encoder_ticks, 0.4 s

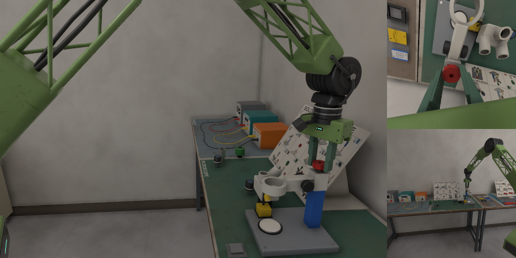R joints 13 41 88 0 51 168, 912 -192 199, 0 0 -100, 1 100 0, 34. Torso joints 641. Base. Camera 307 -531 498, 51 81 -29, 84 -54 -2
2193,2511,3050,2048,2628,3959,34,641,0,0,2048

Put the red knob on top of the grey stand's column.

2193,2512,3051,2048,2626,3939,45,641,0,0,2048
